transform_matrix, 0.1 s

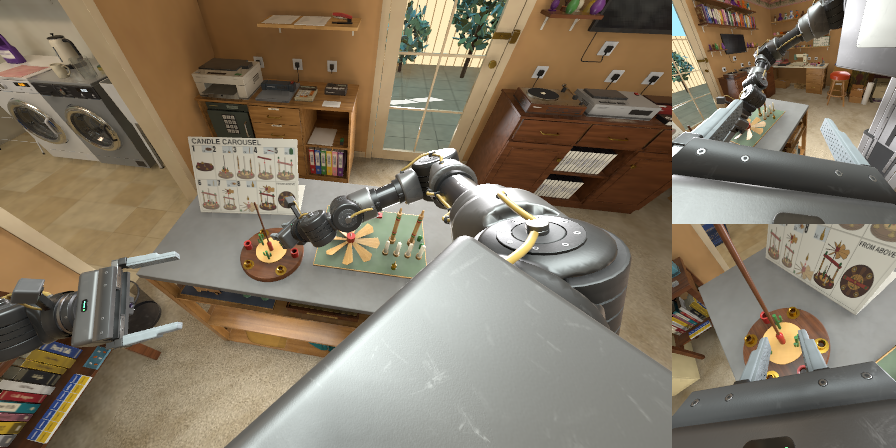R 591 -215 153, 75 21 -62, 27 -96 0, 40. L 427 54 369, -37 -93 -7, -88 37 -29, 110. Base. Head -39 50. Camera 110 -49 756, 50 -41 -76, -64 -77 0
right matrix: 0.599 0.272 0.753 0.591 0.168 -0.962 0.215 -0.215 0.783 -0.003 -0.622 0.153; gripper: 0.040
left matrix: -0.292 -0.883 -0.366 0.427 0.044 0.370 -0.928 0.054 0.955 -0.287 -0.069 0.369; gripper: 0.110
base: 0.000 0.000 0.000
head: -0.689 0.870

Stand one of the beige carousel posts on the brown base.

right matrix: 0.646 0.127 0.753 0.562 0.078 -0.992 0.101 -0.258 0.759 -0.006 -0.651 0.155
left matrix: -0.292 -0.884 -0.366 0.427 0.043 0.370 -0.928 0.054 0.955 -0.287 -0.070 0.369
